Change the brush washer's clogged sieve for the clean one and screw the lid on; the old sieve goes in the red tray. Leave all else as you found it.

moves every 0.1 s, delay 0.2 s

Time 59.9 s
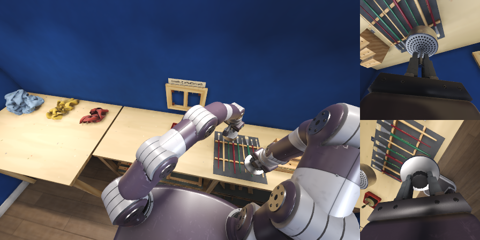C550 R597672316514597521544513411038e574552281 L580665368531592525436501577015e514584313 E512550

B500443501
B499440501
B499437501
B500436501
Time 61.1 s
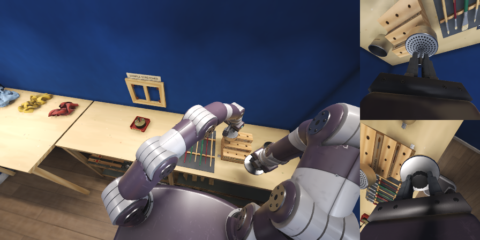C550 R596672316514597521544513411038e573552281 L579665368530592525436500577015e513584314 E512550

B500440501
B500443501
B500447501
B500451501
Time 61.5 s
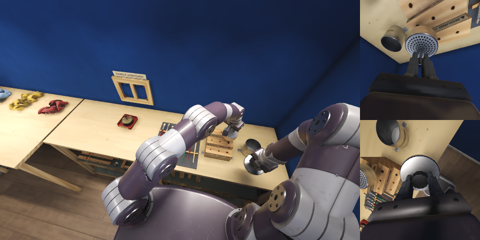C550 R596672316514597521544513411038e572551281 L579665368530592525436500577015e513584314 E512550

B499455501
B499459500
B500465500
B500471501
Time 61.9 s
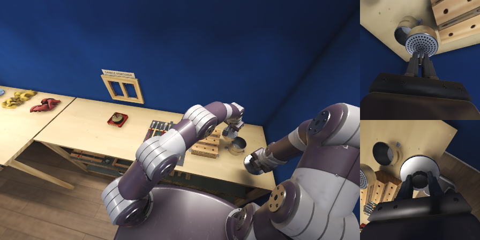C550 R596672316514597521544513411038e572551281 L579665368530592525436500577015e513584313 E512550

B500476501
B500482500
B500488500
B500494500
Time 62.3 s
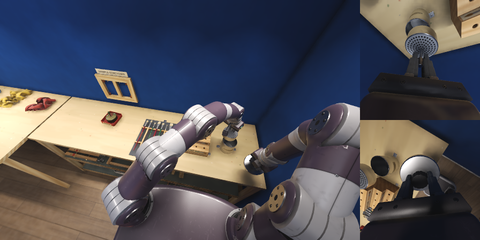C550 R596672316514597521544513411038e572551281 L579665369530592525436500577015e512584314 E512550

hold
hold
hold
hold
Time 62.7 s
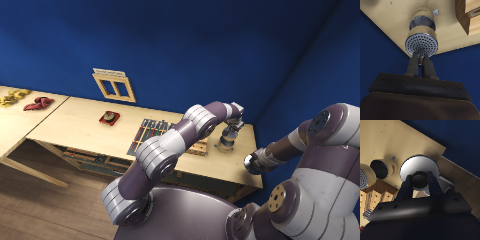C550 R596672316514597521544513411038e572551281 L579665368530592525436500577015e513584314 E512550

hold
hold
hold
L498500499
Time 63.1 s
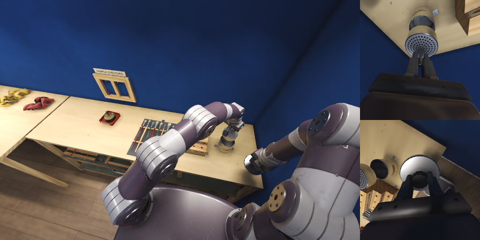C550 R597672316514597521544513411038e573552281 L579665368530592525436500577015e513584314 E512550

L500508500
L502518500
L503524500
L502526500
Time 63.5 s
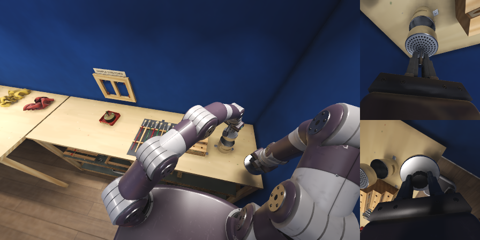C550 R597672316514597521544513411038e573552281 L580667369530592525436500577015e514585314 E512550

L500522500
L499516499
L498507499
hold
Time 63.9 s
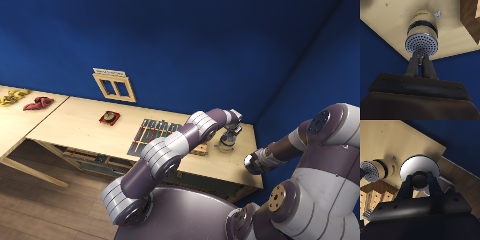C550 R596672316514597521544513411038e573552281 L581678369530592525436500577015e516593315 E512550

L499498499
hold
L499499499
L499500499
L499502499
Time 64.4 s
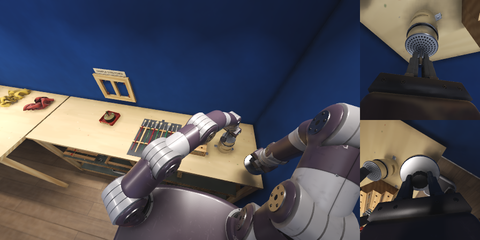C550 R597672316514597521544513411038e573552281 L581680369530592525436500577015e516595316 E512550

L499503499
L499503499
L498503499
L498503499
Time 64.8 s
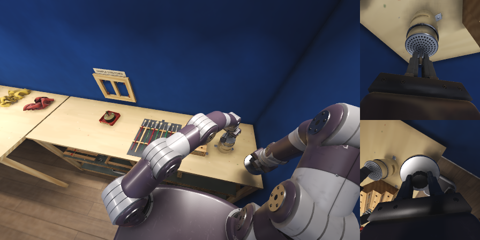C550 R597672316514597521544513411038e573552281 L581682369531592525436500577015e517596316 E512550

hold
L499500499
hold
hold
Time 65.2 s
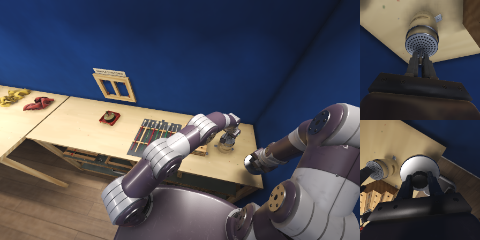C550 R597672316514597521544513411038e573552281 L581683369530592525436500577015e517597316 E512550

L499510500
L499523500
L498530499
L498531499
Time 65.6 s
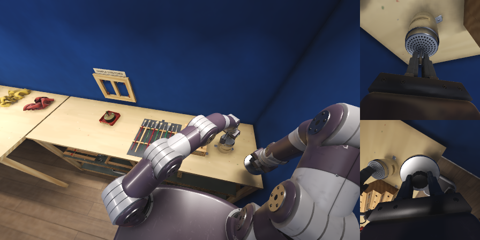C550 R597672316514597521544513411038e573552281 L581687369530592525436500577015e517598316 E512550

L498529498
L499525499
L499518499
L498511499500500500515
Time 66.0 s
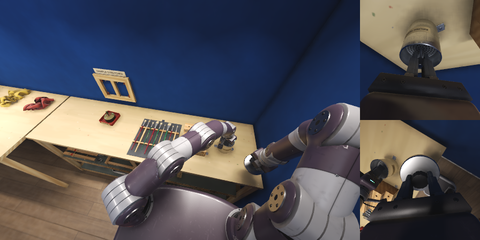C550 R597672316514597521544513411038e573552281 L581700369530592525436500577015e518609317 E512550

hold
hold
L499499499
hold
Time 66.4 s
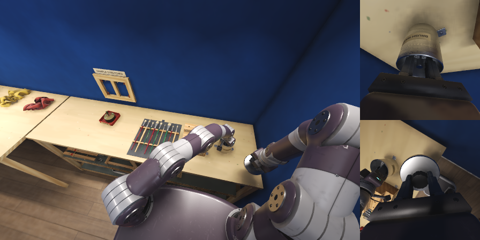C550 R597672316514597521544513411038e573552281 L581705369530592525436500577030e519615317 E512550

hold
hold
L499485499
L499471499500500500503
L499459499499500501500
